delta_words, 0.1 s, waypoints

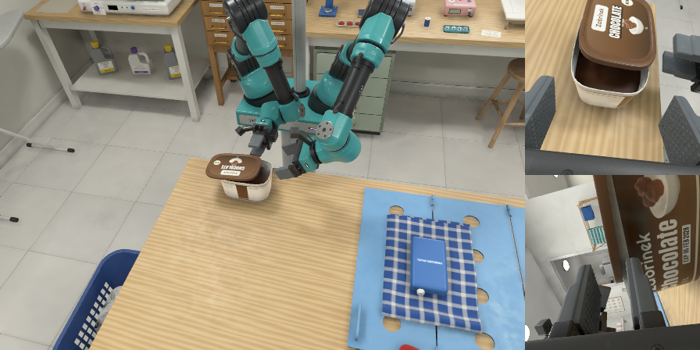R -91 919 1020, -34 2 -94, 6 100 0, 26. L 1 865 898, -86 47 22, 25 1 97, 94. Camera 1015, -5 71 70, 100 7 0

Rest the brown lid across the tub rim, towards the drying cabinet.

R left 15 up 17 away 43 L right 0 tipaway 0
